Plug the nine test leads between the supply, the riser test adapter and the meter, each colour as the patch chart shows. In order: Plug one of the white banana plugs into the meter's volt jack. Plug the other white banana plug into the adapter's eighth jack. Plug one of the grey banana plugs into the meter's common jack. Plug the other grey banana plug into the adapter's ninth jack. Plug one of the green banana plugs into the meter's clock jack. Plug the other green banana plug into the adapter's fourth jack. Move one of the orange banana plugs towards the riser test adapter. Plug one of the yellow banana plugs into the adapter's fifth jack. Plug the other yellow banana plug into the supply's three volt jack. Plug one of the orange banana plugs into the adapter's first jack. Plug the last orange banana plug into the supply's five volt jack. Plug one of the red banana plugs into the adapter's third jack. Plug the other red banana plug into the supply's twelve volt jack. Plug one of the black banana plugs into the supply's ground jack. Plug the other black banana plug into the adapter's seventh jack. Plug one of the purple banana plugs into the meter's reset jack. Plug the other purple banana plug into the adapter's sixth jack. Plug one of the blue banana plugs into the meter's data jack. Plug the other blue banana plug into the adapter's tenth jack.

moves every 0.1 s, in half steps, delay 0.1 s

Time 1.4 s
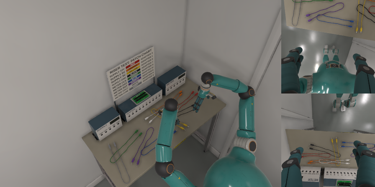C547 R579784478501600500429500430126t500425646i512574647m488574647e645760475 L520768417500600501571499570126t500575645i512426647m488426647e506746354

hold
R501494499 L501494499
R501478499e501480496 L503478497e506478497
R503458497501500501500e503460494 L503458497501500501500e508460494
R501446496e501452493 L503446497e511450494
R501446499e499454493 L501446499e511454500
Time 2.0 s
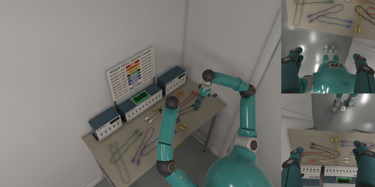C547 R580775477500600500429500430126t500425646i512574647m488574647e645753474 L521759417499600502571499570126t500575645i512426647m488426647e508739353

R500452500e499454493 L500452500e511456500
R499462501e500460497 L499462501e507460499
R497478503e503466500 L496478504e500464497
R496496504499500499500e501480501 L494496506499500499500e496482499
R496506504 L496506504
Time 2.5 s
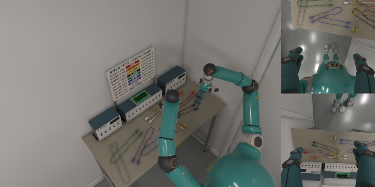C547 R579766477500600500429500430126t500425646i512574647m488574647e645743473 L520750417499600501572499570126t500575645i512426647m488426647e509729352

hold
hold
hold
E500514
hold
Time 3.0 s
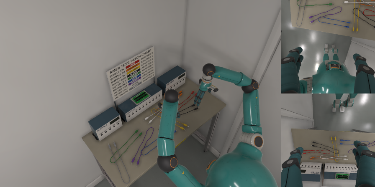C547 R579767478501600500429500430126t500425646i512574647m488574647e645743473 L520751417500600501571500570126t500575645i512426647m488426647e509730353

hold
hold
hold
hold
B501500500
B507501498
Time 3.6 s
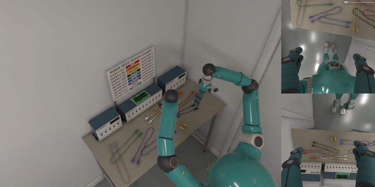C547 R579767478501600500429500430126t500425646i512574647m488574647e645743473 L520751417500600501571500570126t500575645i512426647m488426647e509730353

B518502495
B532504491
B544506488
B553507485
B558507483
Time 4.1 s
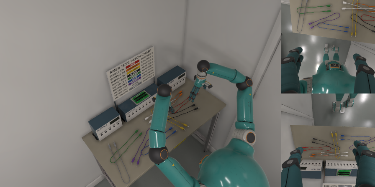C547 R571767488500600500427500432126t500425646i512574647m488574647e638743480 L510751430499600501574500568126t500575645i512426647m488426647e499730363

B560507483
B560507483
B556506484
B550506486
B541505488
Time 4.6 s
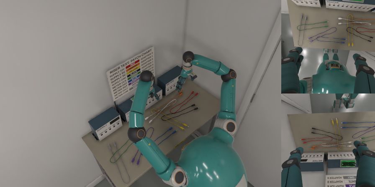C547 R554767511501600500422500437126t500425646i512574647m488574647e621743499 L489751457500600501578500563126t500575645i512426647m488426647e475730391

B528503492
B515502495
hold
hold
hold
